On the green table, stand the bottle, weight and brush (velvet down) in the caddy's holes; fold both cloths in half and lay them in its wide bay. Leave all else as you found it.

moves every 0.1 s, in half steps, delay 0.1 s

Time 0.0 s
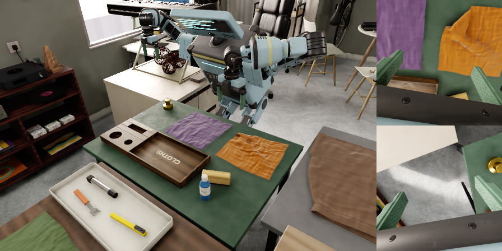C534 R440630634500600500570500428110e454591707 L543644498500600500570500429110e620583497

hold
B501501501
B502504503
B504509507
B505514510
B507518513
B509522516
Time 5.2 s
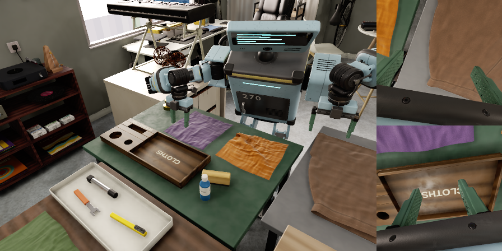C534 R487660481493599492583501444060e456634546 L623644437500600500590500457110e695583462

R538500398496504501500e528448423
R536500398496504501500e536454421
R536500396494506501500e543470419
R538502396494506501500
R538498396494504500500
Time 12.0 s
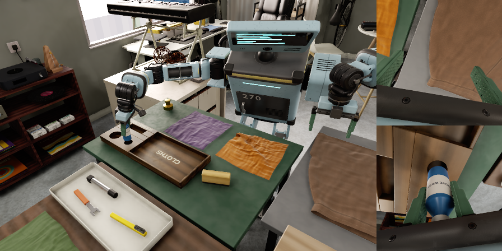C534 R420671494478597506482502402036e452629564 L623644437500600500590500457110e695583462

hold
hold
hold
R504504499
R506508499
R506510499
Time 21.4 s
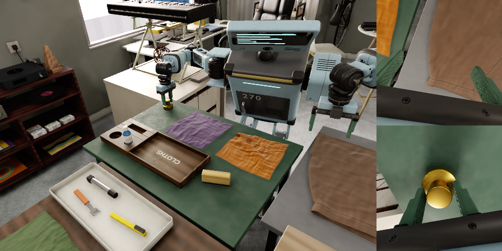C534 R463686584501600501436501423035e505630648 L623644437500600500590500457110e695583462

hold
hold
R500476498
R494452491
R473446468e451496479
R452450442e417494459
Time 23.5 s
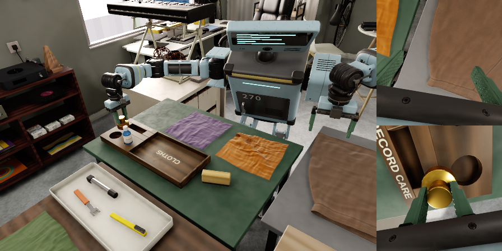C534 R407672515501600502436502424035e452627573 L623644437500600500590500457110e695583462

R474510469
R487508491
hold
hold
hold
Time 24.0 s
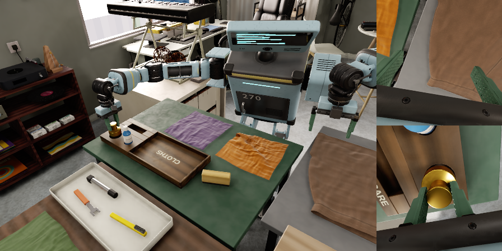C534 R402674509500600502436502423035e452627567 L623644437500600500590500456110e695583462

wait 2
R500498500
R498502500
R498506500
R498506500
R500506500
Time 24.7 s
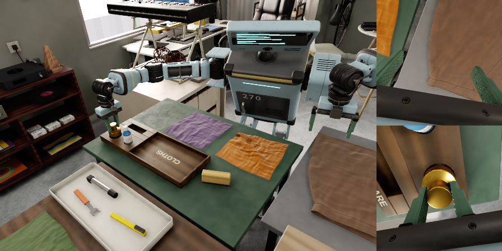C534 R402676509500600502436502424035e452628567 L623644437500600500590500457110e695583462

R502506500
R502508500
R500508502
R500506502
R500506500
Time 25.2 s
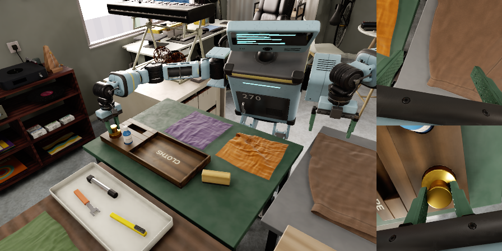C534 R402679510500600502436502423035e452629567 L623644437500600500590500457110e695583462

R502506500
R502506500
R500506500
R500508500
R502508500
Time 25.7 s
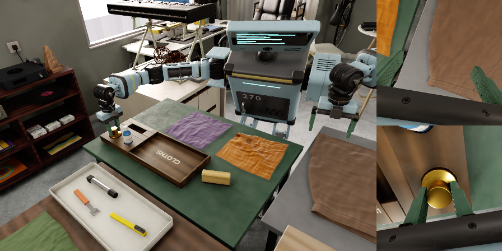C534 R402682509500600502436502423035e452630567 L623644437500600500590500457110e695583462

R502506500
R500496500
hold
hold
hold
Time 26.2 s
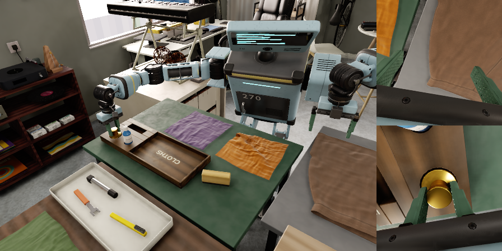C534 R402682509500600502436502423035e452630567 L623644437500600500590500457110e695583462

hold
hold
R502500500500500500523
hold
hold
hold
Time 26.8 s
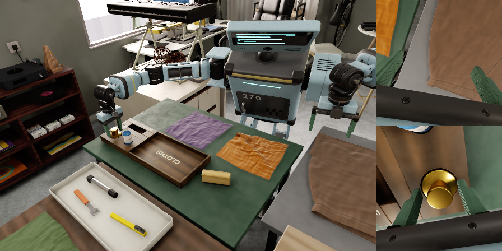C534 R402682509500600502436501423058e452630567 L623644437500600500590500457110e695583462

R505488497
R514466490
R523442484
R530422478500500500497
R538412472500498500500
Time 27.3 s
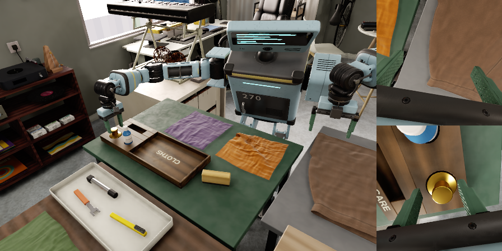C534 R406670506500600501436501424055e452627567 L623644437500600500590500457110e695583462

R547416467500494500500
R561442462500492500500
R577474452500492500500
R587496445502490500500
R591502442502490500500
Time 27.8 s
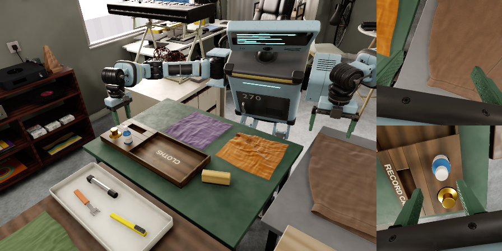C534 R425658494499600502441501419055e452624562 L623644437500600500590500457110e695583462

R593506442500490500500e503496472
R591508442500490500500
R589510445500490498500
R589514443500490498500
R589518443500490500500
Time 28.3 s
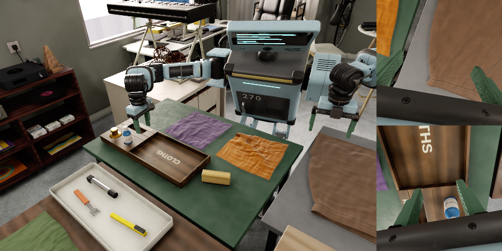C534 R450660478499600502449501414055e454624552 L623644437500600500590500457110e695583462

R589518443500490500500
R589518445500490500500
R589518445498490499500
R589518443498490499500
R589516443500490500500e531498434
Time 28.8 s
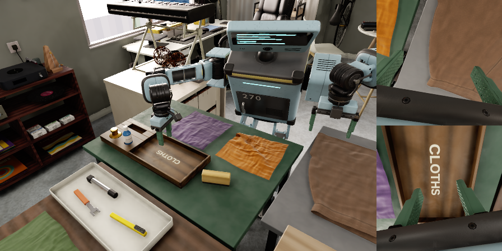C534 R474665462498600501458500409055e460626535 L623644437500600500590500457110e695583462

R591518442500490500500
R589516443500490500500
R587518445500490500500
R589518443500490500500
R589518443500490500500
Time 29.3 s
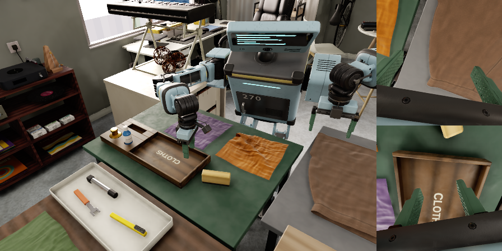C534 R499670446497600501467501406055e472627516 L623644437500600500590500457110e695584462

R589518443498490500500
R587518445498490500500
R584516448500492500500
R571514455500492500500
R551512466
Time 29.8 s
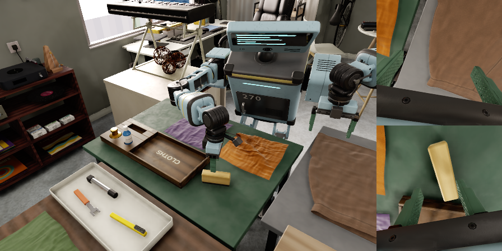C534 R522674431497600501475500403055e491628500 L623644437500600500590500457110e695584462

R528506481498498499500
R511502493
R502500500500498500500
R500500500
R500500500500500500500
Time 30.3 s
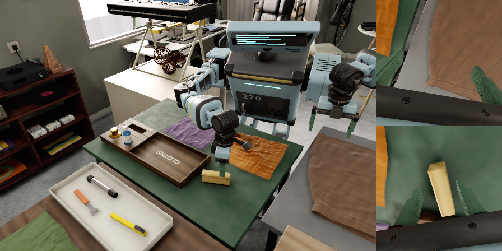C534 R526675428497600501477500403055e494628498 L623644437500600500590500457110e695584462

R496506501
R492520500
R490534501
R488542501500498500500
R488540503
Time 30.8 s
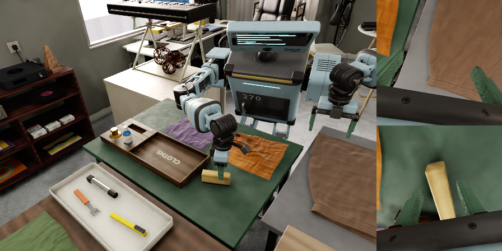C534 R524682429497600501477500403055e493632498 L623644437500600500590500457110e695584462

R490528502
R492516502
R496508501
hold
hold
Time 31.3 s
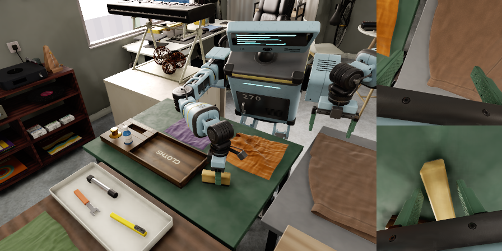C534 R522686429497600501478500403055e492634499 L623644437500600500590500457110e695584462

R500500500500500500460
R500500500500500500460
R500500500500500500460
R500498500500500500460
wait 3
R500500500
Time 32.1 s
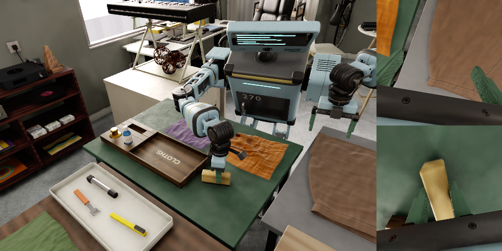C534 R522686429497600501478500403031e492634499 L623644437500600500590500457110e695584462

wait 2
R498476500
R493452506
R472446528500504500500
R447456552500508500500
R430474567500510500500
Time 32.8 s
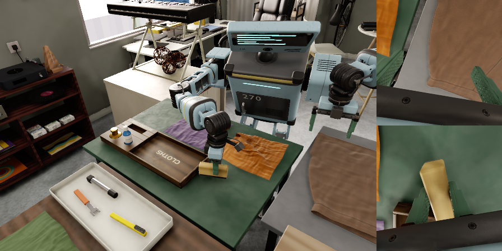C534 R516676435497600500475499403031e484630504 L623644437500600500590500457110e695584462

R425488572500510500500
R425496572502512500500
R425496572502512500500e437496576
R424496573500510500500
R424496575500510500500
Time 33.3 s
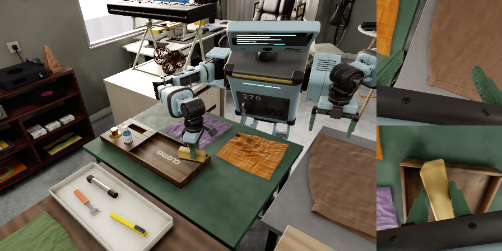C534 R495674455497600500465499406031e465629525 L623644437500600500590500457110e695584462

R424498575502512500500
R424496573502512500500
R425496570500510500500
R425496572500510500500
R424496573502512500500
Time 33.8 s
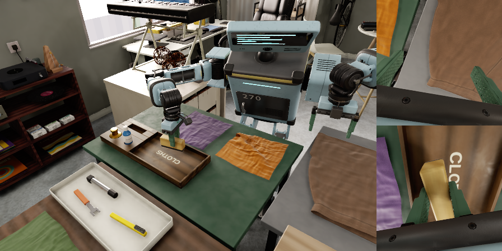C534 R474674476498600501455500411031e454630549 L623644437500600500590500457110e695584462

R424496573502510500500e484492582
R425496572500510500500e489490585
R424496573500512500500
R424496573500512500500
R425496572500510500500
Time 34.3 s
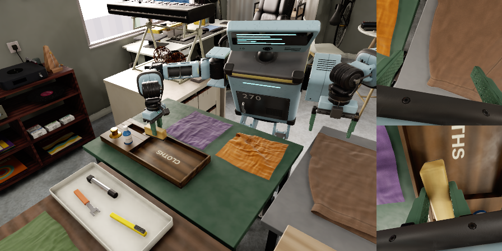C534 R453673496499600501446500416031e452629572 L623644437500600500590500457110e695583462

R423496573500510502500
R423496571500512502500
R426496568500510500500
R434498564502510500500
R454506547502508500500
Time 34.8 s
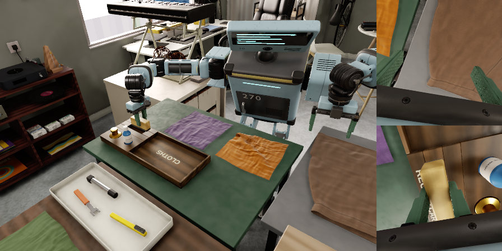C534 R433672516500600501438501422031e454628589 L623644437500600500590500457110e695583462

R473514525
R488512509
R497504503
hold
hold
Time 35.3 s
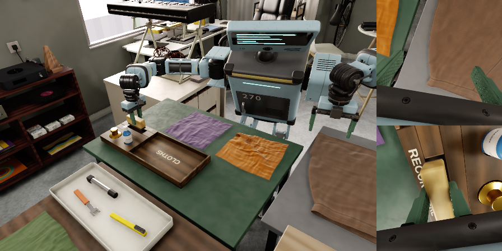C534 R429674519500600502437501423031e454628591 L623644437500600500590500457110e695583462

hold
R500504498
R500508498
R500510498
R500510498
R500510498
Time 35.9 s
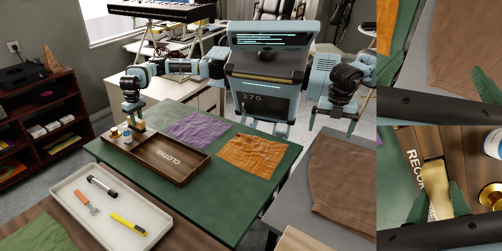C534 R429677519500600502437501423031e454629591 L623644437500600500590500457110e695583462

R500510500
R500510500
R500510500
R500512500
R500512500
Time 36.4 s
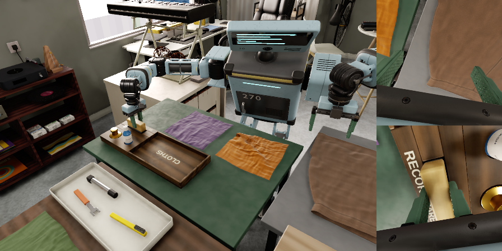C534 R429680519500600502437501423031e454629591 L623644437500600500590500457110e695583462

R500510500
R500510500
R500510500
R500510500
R500510500
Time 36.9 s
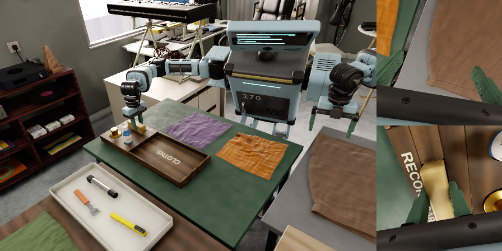C534 R429683519500600502437501423031e454630591 L623644437500600500590500457110e695583462

R500510500
R500508500
hold
hold
R500500500500500500500
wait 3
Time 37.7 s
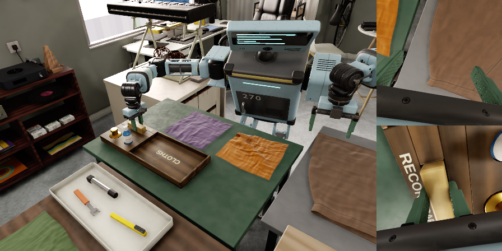C534 R429684519500600502437501423031e454630591 L623644437500600500590500457110e695583462

R500500500500500500525 L524504506500508500460
R500498500 L551508514500516500460
R511480493 L578514522500522500460
R523462486 L595518526500528500460
R547452476498498500496 L602518528500532498500
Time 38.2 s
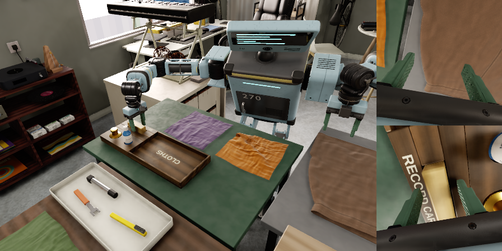C534 R432680517500600502437501423056e454630590 L638647442499600500582501442063e711598468

R565452471 L598518527500530498500
R550470479500498500500 L566514518501520498500
R526488489 L533508508501510498500
R513500495500498498500 L516502504500506498500
R514500497 L512502505500504498500
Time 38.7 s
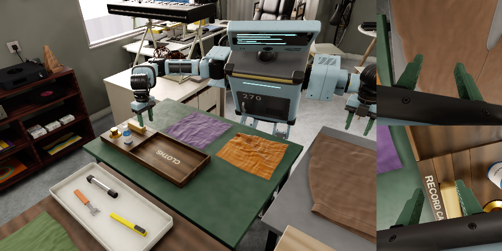C534 R442673512499600501438500422052e454629588 L653650446499600500570500429051e720624472

R516498496 L514502505500504500500
R515498494 L516502504500504500500
R515498494 L516504504502504500500e503520505
R514498497502498500500 L513504503502506500500e506510509
R514500497 L513504503500506500500e507506513
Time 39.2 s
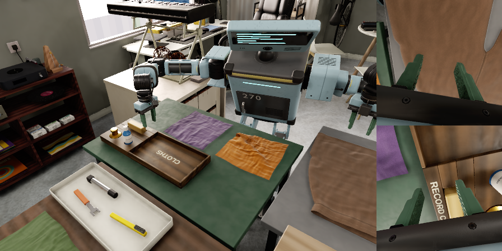C534 R447672511500600501439501421052e453629587 L657651447499600501567501426051e721630474

R515500494 L514504505500504500500e510504514
R515498494e497502497 L514502505500504500500e508500516
R514498497 L514504505500506500500e510500514
R514496497498498500500 L514502505500506500500e510502516
R517498494 L516502504500506500500e510502516
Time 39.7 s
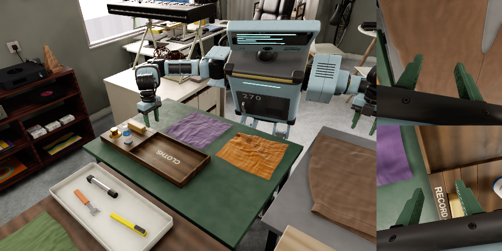C534 R451672510499600501439501420052e453629586 L661652448499600500564501423051e723631478

R532496490500498500500 L531506509500510500500e517506535
R551496483501496498500 L549512514500516500500e522512556
R559492481500496498500 L560512518500518500500e526514570
R569492479500496500500 L571512519500522500500e525514582
R586490472500494500500 L586516524500528498500e523512601
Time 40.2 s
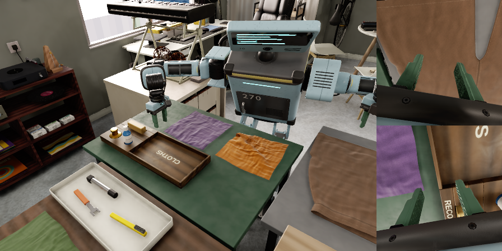C534 R464670505500600501442501419052e452629580 L675654452499600500551501414051e729634494

R599490467500494500500e496496441 L580518523500532498500e519508598
R603490468500494500500e499494430 L556516519500534500500e510494574
R601488468500494498500e502494425 L508512508500536500500e505480530
R599488467500494498500 L451506494500536498500
R599490467500494498500 L414502485500536500500
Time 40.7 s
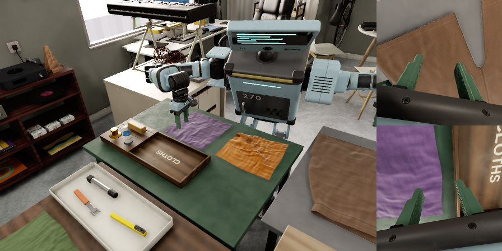C534 R492667496499600500447500415052e452628560 L682658456500600500521500402051e731632507

R602490464500492498500 L398502480500534500500
R603488466500492498500 L394502481500532500500
R601488468500494498500 L395502483500532502500
R599488469500494498500e542484405 L393500484500532502500
R601488466500494498500e550482405 L392500482500532502500
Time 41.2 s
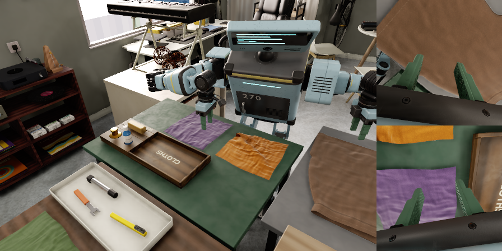C534 R520664487500600500452500412052e461626533 L654658451500600500489500401051e722626476

R601488466500494498500e558478409 L396500481500532502500
R603488466500492498500e563464416 L401500482500530500500
R601488466500492500500e569460423 L414500487500526500500e435472430
R601488468500494500500e576472425 L438500491500520502500e449474455
R599486469500494498500e578480433 L465498492499510502500
